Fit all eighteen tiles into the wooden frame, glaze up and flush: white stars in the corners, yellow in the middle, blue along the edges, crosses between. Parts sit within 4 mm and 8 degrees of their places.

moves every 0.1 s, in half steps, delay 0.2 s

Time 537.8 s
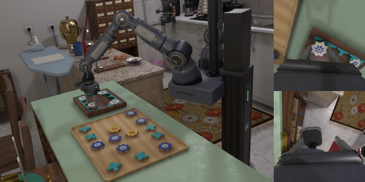C521 R546595743500600500563500578110e618517720 L423659618500600500422500563056e480548625

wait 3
L504506502
L503512503
L503516503
L502514501
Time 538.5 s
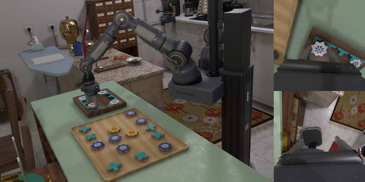C521 R546595743500600500563500578110e618517720 L423660619500600500422500563056e480548625

L503512499
L502508501500500500510
L502502501500500500507
hold
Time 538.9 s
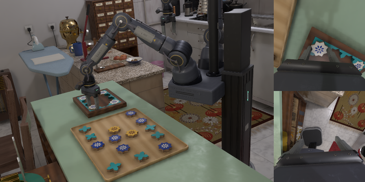C521 R546595743500600500563500578110e618517720 L423664619500600500422500563056e479550626

hold
hold
hold
hold
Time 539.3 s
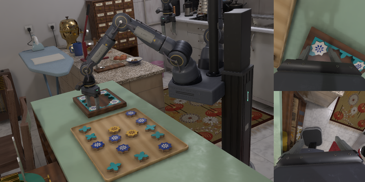C521 R546595743500600500563500578110e618517720 L423664619500600500422500563063e479550626

hold
L503484499
L506470492500500500504
L518468473500498500500
L530476449500496500500
L540486430500492500500
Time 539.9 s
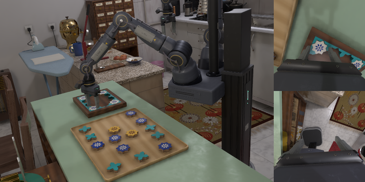C521 R546595743500600500563500578110e618517720 L423661618500600500422500563063e480548625

L547492418500490500500e514478467
L551496413500490500500e513480462
L552498411500490500500
L553498407498490499500
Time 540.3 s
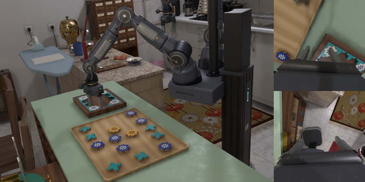C521 R546595743500600500563500578110e618517720 L431658604500600500419500558067e483542618

L552498411498490499500
L553498409500490500500
L552498411500490500500
L550500415500490500500
